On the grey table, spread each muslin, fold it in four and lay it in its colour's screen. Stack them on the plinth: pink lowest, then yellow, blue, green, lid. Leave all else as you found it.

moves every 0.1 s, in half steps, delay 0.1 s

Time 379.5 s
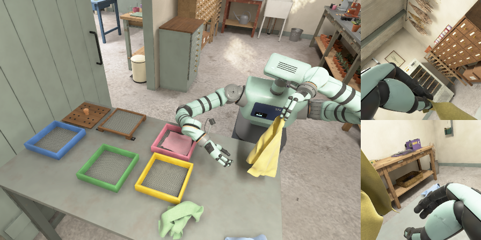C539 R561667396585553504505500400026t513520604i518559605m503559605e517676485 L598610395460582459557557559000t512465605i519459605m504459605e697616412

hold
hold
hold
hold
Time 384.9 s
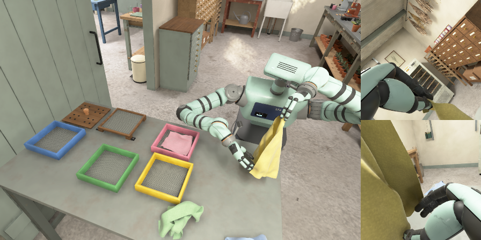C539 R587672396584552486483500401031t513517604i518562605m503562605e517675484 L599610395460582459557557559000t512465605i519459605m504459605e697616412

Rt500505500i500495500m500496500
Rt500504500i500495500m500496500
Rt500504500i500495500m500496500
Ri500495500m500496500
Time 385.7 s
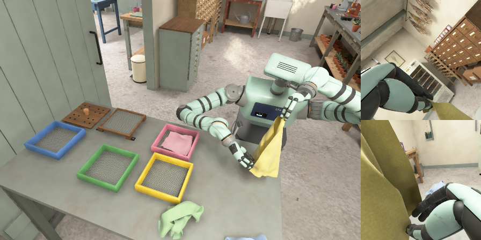C539 R587672396584552486483500401012t513526604i518550606m503553605e517675484 L599610395460582459557557559000t512465605i519459605m504459605e697616412

Rt500504500i500494500m500495500
Rt500504500i500494499m500495500
Rt500504500i500493498m500495500
Rt500504500m500495500
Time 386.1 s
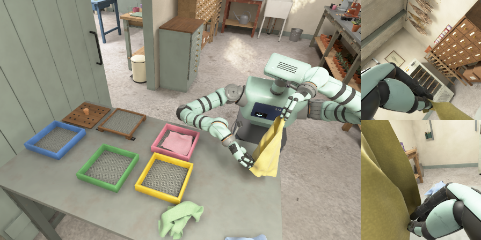C539 R587672396584552486483500401001t513531604i518542605m503546605e517675484 L599610395460582459557557559000t512465605i519459605m504459605e697616412

Rt500505500m500495500
Rt500506500m500495500
Rt500506500m500495500
Rt500508499
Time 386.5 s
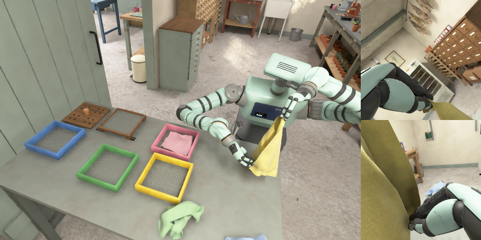C539 R587672396584552486483500401000t513533605i518541605m503541605e517675484 L599610395460582459557557559000t512465605i519459605m504459605e697616412

Rt500507498i499498499m500499499
Rt501511496i499494498m500497498
Rt501516495i498490496m501495497
hold
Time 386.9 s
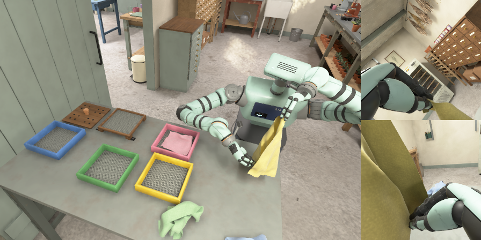C539 R587672396584552486483500401000t512536605i518543606m503540605e517675484 L599610395460582459557557559000t512465605i519459605m504459605e697616412

hold
Rt502515495i500490496m500495498
hold
hold
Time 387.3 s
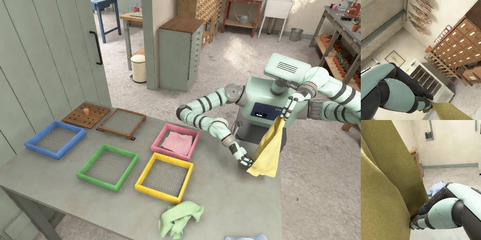C539 R587672396584552486483500401000t512536606i516541605m504539605e517675484 L599610395460582459557557559000t512465605i519459605m504459605e697616412

hold
Rt502515495
hold
hold
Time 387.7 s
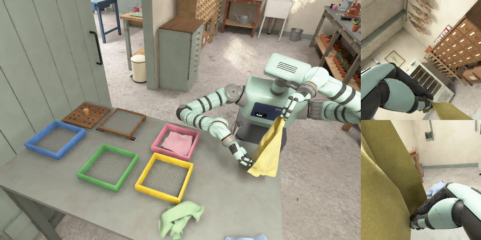C539 R587672396584552486483500401000t512536605i517541605m503538606e517675484 L599610395460582459557557559000t512465605i519459605m504459605e697616412

hold
hold
hold
hold
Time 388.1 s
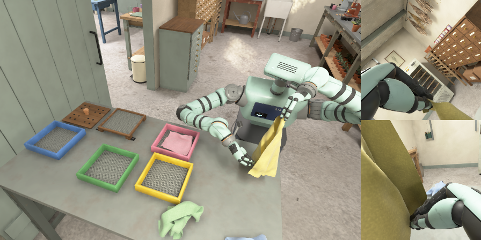C539 R587672396584552486483500401000t512536605i517541605m503538606e517675484 L599610395460582459557557559000t512465605i519459605m504459605e697616412

R497494503499502502500
R491490505500504503500t502507497i500497498m500502499
R484486507502506501500t501492500i501509501m499514502
R478482508500506500500t501486500i501517500m499519500
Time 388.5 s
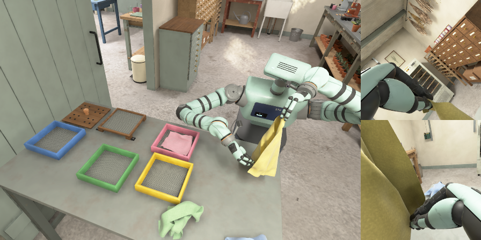C539 R585671396583553484482500402000t512536605i517542605m503539606e516674485 L599610395460582459557557559000t512465605i519459605m504459605e697616412

R477482510500506500500t501485499i501517500m500515500
R478482508500506500500t500488499i500513499m501511499
R476486504499506502500
R476490498
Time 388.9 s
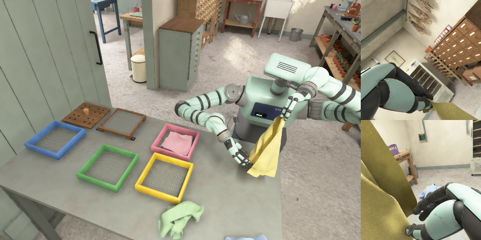C539 R579667397582553480476500403023t513521605i518558606m503558606e514671490 L599610395460582459557557559000t512465605i519459605m504459605e697616412

R474490494
R474490494
R474492494
R477492494
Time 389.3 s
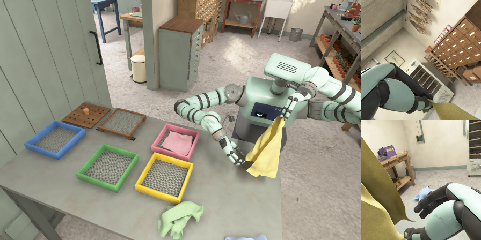C539 R574666396582553479476500403027t513520604i518559606m504560606e514670491 L599610395460582459557557559000t512465605i519459605m504459605e697616412

R483492496
R488494498
R493496499
R500496500
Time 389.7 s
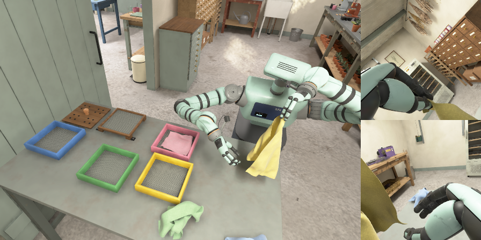C539 R569665395582553479476500403027t513519604i518559606m504560606e513670491 L599610395460582459557557559000t512465605i519459605m504459605e697616412

hold
hold
hold
hold
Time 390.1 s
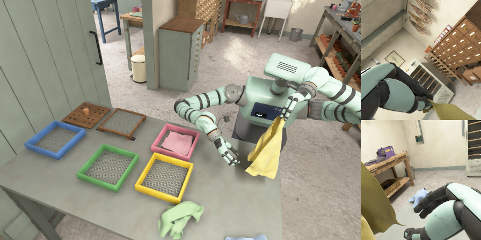C539 R569665395582553479475500403027t513519604i518559606m504560606e513670491 L599610395460582459557557559000t512465605i519459605m504459605e697616412

hold
hold
hold
hold
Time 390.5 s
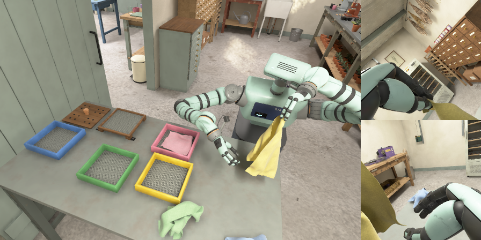C539 R569665395582553479475500403027t513519604i518559606m504560606e513670491 L599610395460582459557557559000t512465605i519459605m504459605e697616412

R504498498
R505500494
R507504488
R510504485
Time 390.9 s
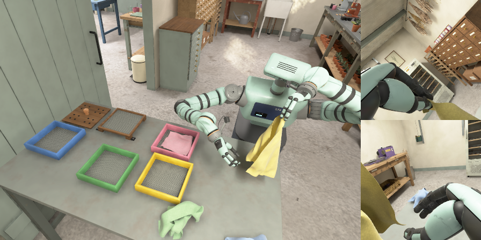C539 R569666393582553479476500403027t513519604i518559606m504560606e514671490 L599610395460582459557557559000t512465605i519459605m504459605e697616412

R507502488
R505502494501502498500
R504500498
R503496500
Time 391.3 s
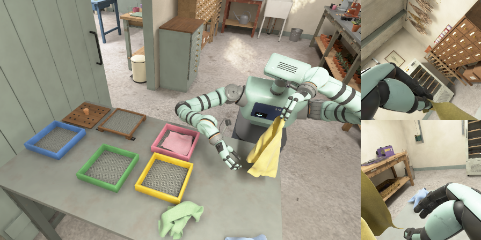C539 R570667391582553479475501403027t513519604i518559606m504560606e515672488 L599610395460582459557557559000t512465605i519459605m504459605e697616412

hold
hold
hold
hold
R507500501t500502500i500498500m500499500
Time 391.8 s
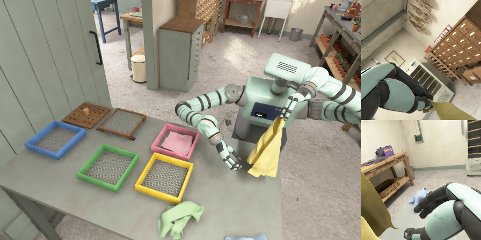C539 R570667391582553479475500403027t513519604i518559606m504560606e515672488 L599610395460582459557557559000t512465605i519459605m504459605e697616412

R514502501t501506499i500495499m500497499
R521504499498502499500t500502500i500498500m500499500
R525504497498504496500t500505499i500496499m500498499
R525506497498504496500t500499500i500501500m500499500
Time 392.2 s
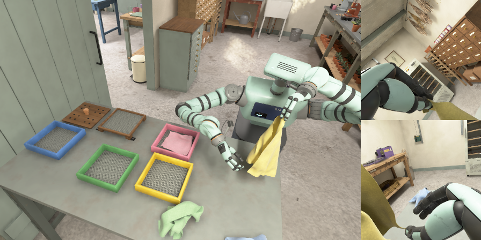C539 R573668390582552478474500404021t513523604i518556605m504558605e515672487 L599610395460582459557557559000t512465605i519459605m504459605e697616412

R524506499
R521506499t500498501
R518506497
R518506497
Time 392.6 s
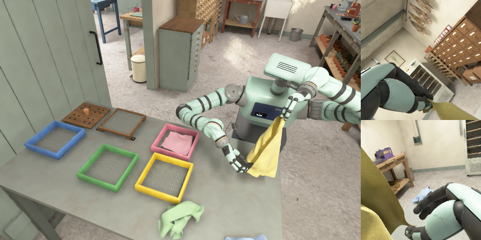C539 R578670389583551476472500404022t513522604i518557605m504557605e516674485 L599610395460582459557557559000t512465605i519459605m504459605e697616412

R517506498
R514504499
R510500500
hold
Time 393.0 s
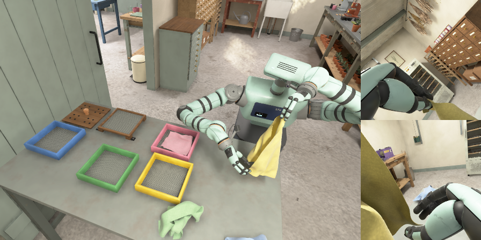C539 R581672388583551476472500404022t513522605i518557605m504557605e517675483 L599610395460582459557557559000t512465605i519459605m504459605e697616412

R504498501
hold
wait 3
R500496503
hold
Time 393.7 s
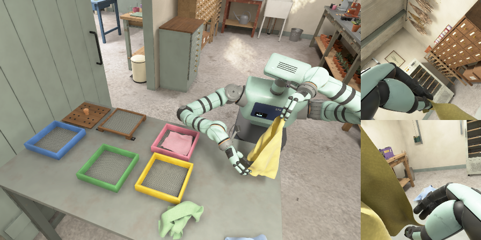C539 R581672388583551476472500404022t513522605i518557605m504557605e518676483 L599610395460582459557557559000t512465605i519459605m504459605e697616412

hold
hold
R504498501
R507498501500502500500
R508500499
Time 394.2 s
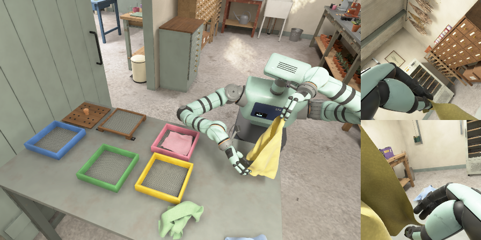C539 R581672388583551476472500404022t513522605i518557605m504557605e518676483 L599610395460582459557557559000t512465605i519459605m504459605e697616412

R508500499
R507500501500500497500
hold
hold
